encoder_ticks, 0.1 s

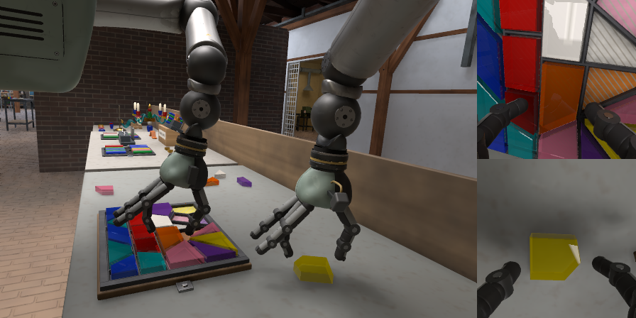R joints 92 45 -116 109 -66 -4 2, 458 -233 48, -4 2 -100, -87 49 4, 74, tips 0 -47 145, 23 98 133, 0 45 147, -23 103 129. L joints 95 -4 -120 114 -57 5 16, 272 -33 49, -22 4 -98, 97 -13 -22, 58, tips 0 39 145, 23 -98 133, 0 -37 146, -23 -102 130. Torso joints 847. Base. Camera 69 -568 298, 54 82 -19, 84 -54 5
3096,2556,724,3290,1299,2000,2074,74,0,-47,145,23,98,133,0,45,147,-23,103,129,3132,2007,683,3342,1399,2109,2232,58,0,39,145,23,-98,133,0,-37,146,-23,-102,130,847,0,0,2048

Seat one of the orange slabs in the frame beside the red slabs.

3096,2556,725,3291,1298,2000,2076,75,0,-47,145,23,102,130,0,45,147,-23,104,129,3154,2020,697,3363,1390,2123,2226,49,0,34,145,23,-103,129,0,-33,146,-23,-103,129,847,0,0,2048
